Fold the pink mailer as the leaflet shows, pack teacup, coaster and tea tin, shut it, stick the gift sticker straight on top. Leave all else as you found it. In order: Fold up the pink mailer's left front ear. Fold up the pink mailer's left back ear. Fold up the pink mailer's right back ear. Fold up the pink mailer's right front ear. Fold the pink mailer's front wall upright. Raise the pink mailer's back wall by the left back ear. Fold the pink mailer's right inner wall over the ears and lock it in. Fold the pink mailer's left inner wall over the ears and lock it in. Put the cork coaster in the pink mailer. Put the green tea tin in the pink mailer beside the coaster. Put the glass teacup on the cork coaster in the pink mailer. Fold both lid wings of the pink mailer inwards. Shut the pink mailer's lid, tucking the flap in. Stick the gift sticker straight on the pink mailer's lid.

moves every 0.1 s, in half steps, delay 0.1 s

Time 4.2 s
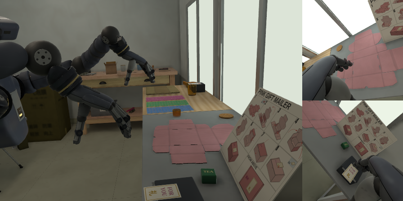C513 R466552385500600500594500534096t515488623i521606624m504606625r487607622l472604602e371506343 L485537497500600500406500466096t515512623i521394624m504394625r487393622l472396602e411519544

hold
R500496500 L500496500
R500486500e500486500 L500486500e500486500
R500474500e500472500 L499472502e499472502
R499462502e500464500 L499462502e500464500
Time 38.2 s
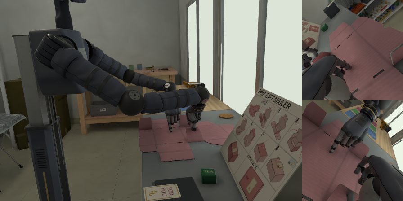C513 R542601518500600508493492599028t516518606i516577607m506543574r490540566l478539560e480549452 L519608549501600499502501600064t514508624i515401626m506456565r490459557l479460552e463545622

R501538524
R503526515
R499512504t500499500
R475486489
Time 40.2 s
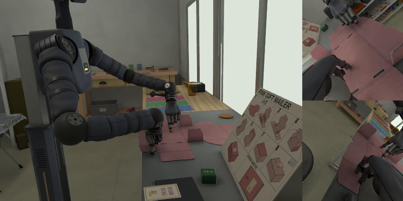C513 R493612487500600509493491599030t516516607i516577607m506543574r490540566l478539560e440555407 L519608549501600499502501600065t515508624i515401626m506455563r490458556l478459551e463546622

R503510518
R503504515t499500500
R501494508
R501478508
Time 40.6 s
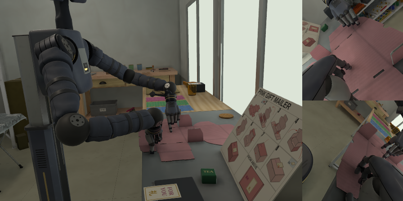C513 R493612489500600508493492599030t516516607i516577607m506543574r490540566l478539560e441556408 L519608549501600499502501600065t515508624i515401626m506455563r490458556l478459551e463546622

R502464513
R502456523
R503454534t500502499
R501456548
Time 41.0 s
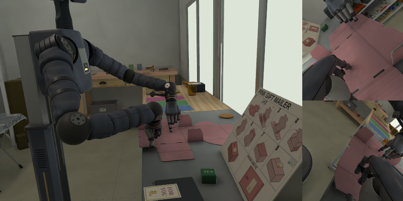C513 R493605491500600508493492599031t516514608i516577607m506543574r490540566l478539560e443554408 L519608549501600499502501600065t515508624i515402626m506455563r490458556l478459551e463546622

R499464560
R499480570t500504499
R499498572t500504499
R500522568
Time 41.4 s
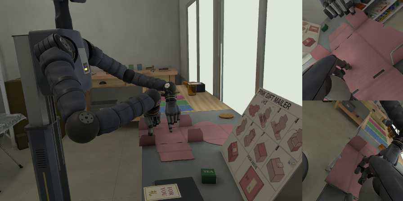C513 R492595501501600508494492599029t516516607i516577607m506543574r490540566l478539560e448556413 L519608549501600499502501600065t514509624i514402626m506455563r490458556l478459551e463546622

R501538558
R501546545t500496501
R502546535t500496501
R501542530
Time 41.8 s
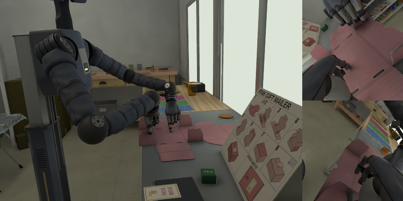C513 R491601514500600508493492599027t516519606i516577607m506543574r490540566l478539560e452561422 L519608549501600499502501600065t515508624i515401626m506455563r490458556l478459551e463546622

R502536523t500498500
R504524514
R503508505
R503468500500502500500
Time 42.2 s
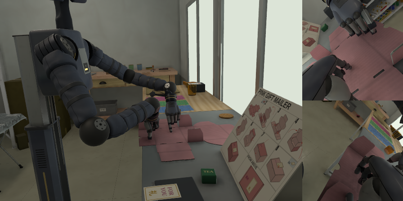C513 R491608519500600509493491599029t516516607i516577607m506543574r490540566l478539560e451565427 L519608549501600499502501600065t515508624i515401626m506455563r490458556l478459551e463546622

R504434495502506501500
R502440501503518500500
R498466509503528500500
R497478513502534501500
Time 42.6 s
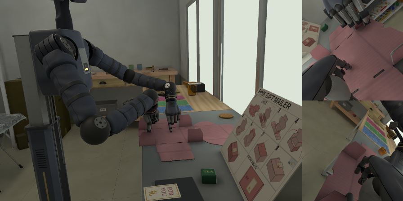C513 R491598519501600510500490600029t516516607i516577607m506543574r490540566l478539560e452563424 L519608549501600499502501600065t515508624i515401626m506455563r490458556l478459551e463546622

R497482513503536500500
R496484515504536498500
R497484513506536500500
R495490509506534500500
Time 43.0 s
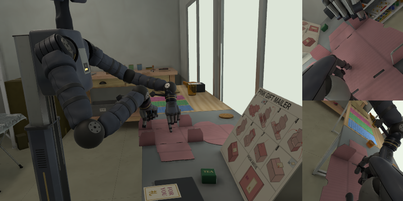C513 R489593522504599511526488596029t516516607i516577607m506543574r490540566l478539560e447566425 L519608549501600499502501600065t515508624i515401626m506455563r490458556l478459551e463546622

R495500506505534497500
R493508502505534494500
R491516498506534492500
R491522495509534492500
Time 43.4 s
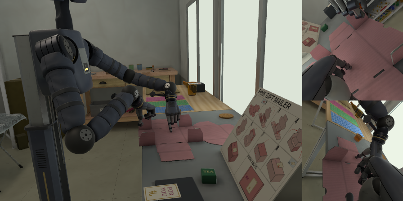C513 R487592523510598514550483585029t516516607i516577607m506543574r490540566l478539560e437572427 L519608549501600499502501600065t515508624i515401626m506455563r490458556l478459551e463546622

R491526492509534492500
R491526492509534489500
R491526492508534488500
R491526492508534491500
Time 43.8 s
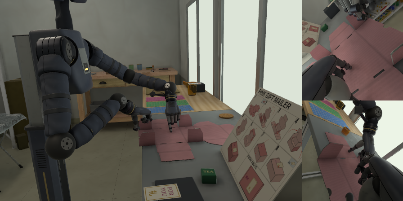C513 R485597522521596518569473567029t516516607i516577607m506543574r490540566l478539560e418577430 L519608549501600499502501600065t515508624i515401626m506455563r490458556l478459551e463546622

R490526494508534491500
R491526492508534491500
R491526492508532491500
R495518496502518494500
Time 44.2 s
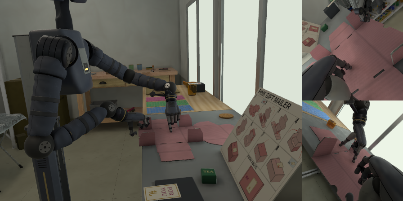C513 R483602520532593517582464545029t516516607i516577607m506543574r490540566l478539560e397579439 L519608549501600499502501600065t515508624i515401626m506455563r490458556l478459551e463546622

R500506500500506497500
hold
hold
R506522500
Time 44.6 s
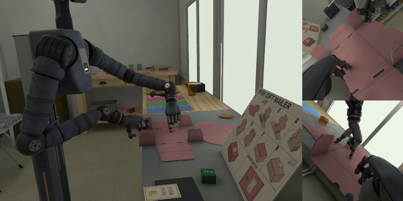C513 R482604519536592516584460537029t516516607i516577607m506543574r490540566l478539560e389578444 L519608549501600499502501600065t515508624i515401626m506455563r490458556l478459551e463546622

R508540499e505502497
R510546501
R512542502
R517526501
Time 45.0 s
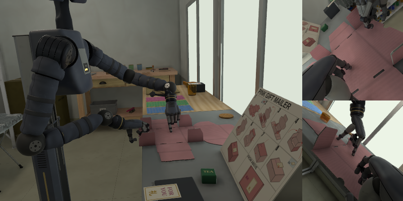C513 R482611519536592516584460537029t516516607i516577607m506543574r490540566l478539560e389578444 L519608549501600499502501600065t515508624i515401626m506455563r490458556l478459551e463546622

R523508501
R527502502
R527500502
R520488501499500504500
